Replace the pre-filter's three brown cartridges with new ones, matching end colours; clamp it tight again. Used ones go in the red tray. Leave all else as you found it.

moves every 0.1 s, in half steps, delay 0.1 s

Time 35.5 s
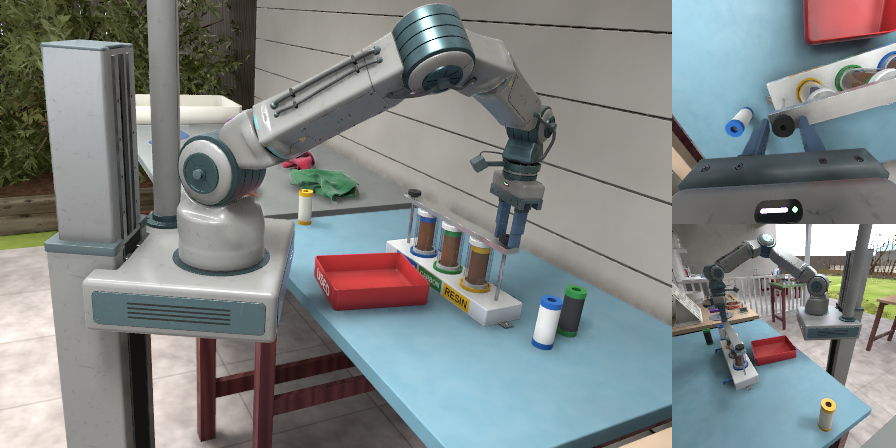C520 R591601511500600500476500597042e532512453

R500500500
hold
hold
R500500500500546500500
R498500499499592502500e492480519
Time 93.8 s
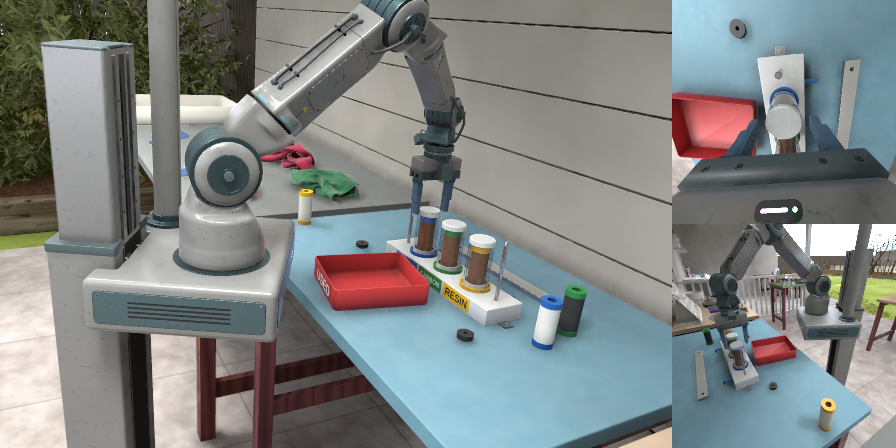C520 R563608569500600500589500545072e523501506

R500532500
R500516500
hold
R500500500
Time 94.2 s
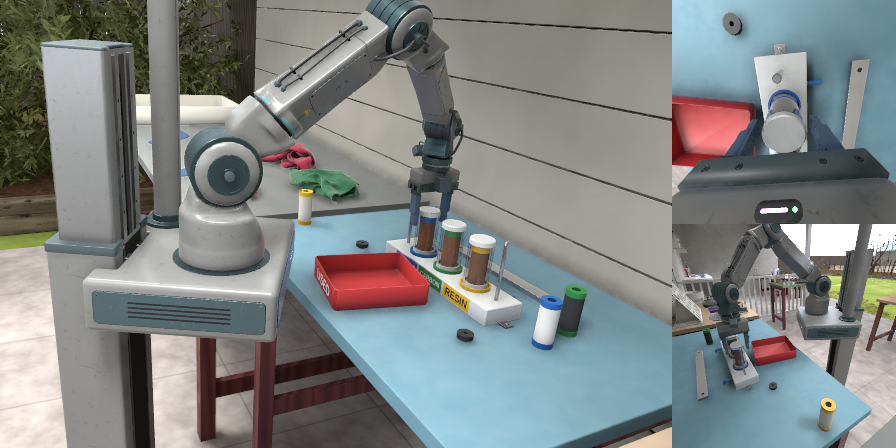C520 R563614569500600500589500545072e525504508

R500500500500500500477
hold
hold
hold
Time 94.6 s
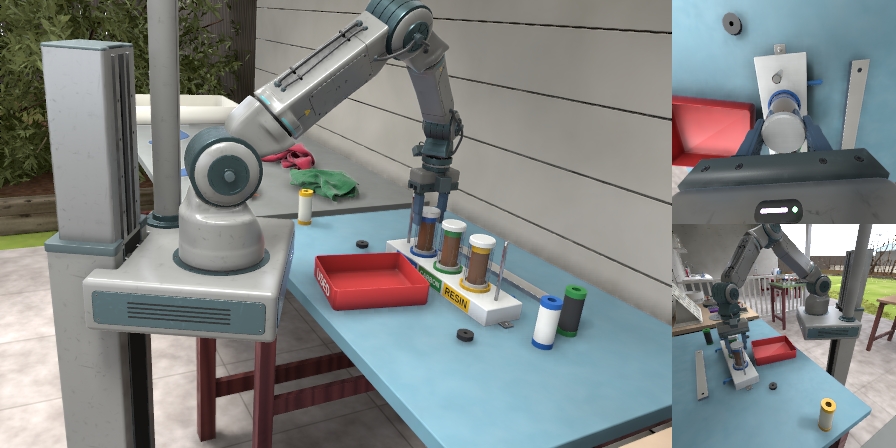C520 R563614569500600500589500545053e525504508

hold
R500500500500500500495
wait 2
R500488500
R500474500
R500452500
R500434497
R501416498
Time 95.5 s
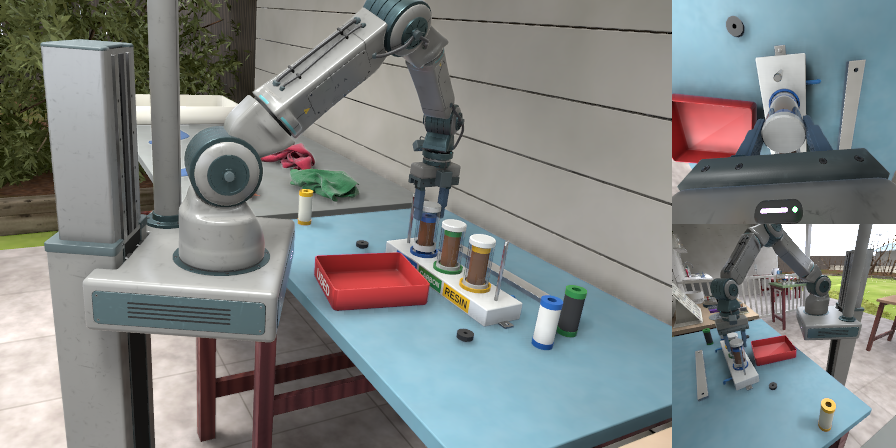C520 R563607569500600500589500545053e522500506

R500408500
R497414500
R493426499
R472454503
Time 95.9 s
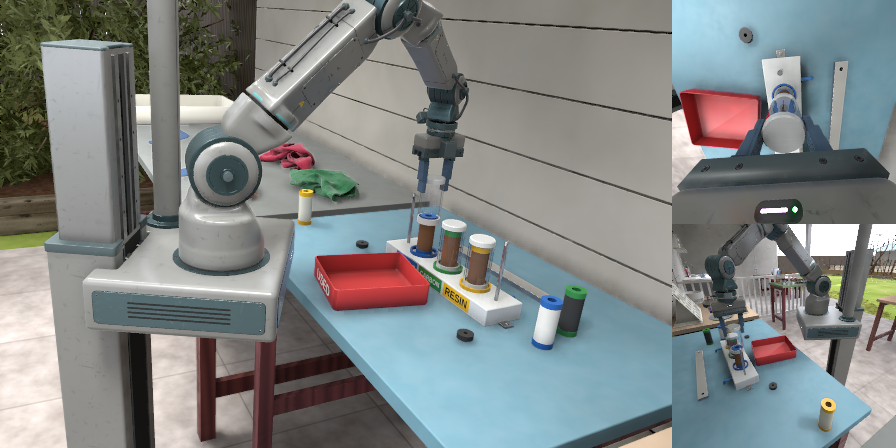C520 R563592569500600500589500545053e518495503

R447482506
R419514509e473478499
R404534511
R400554510
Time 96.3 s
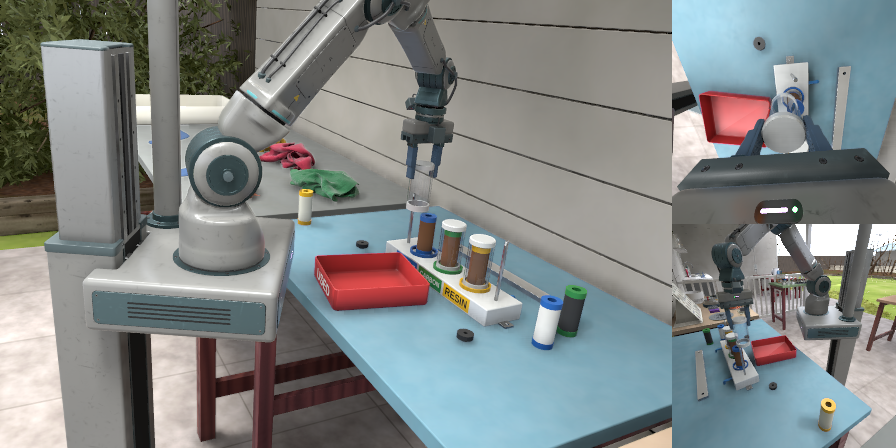C520 R553587570500600500589499545053e512490502

R407566508
R423584507
R442596505
R462602503
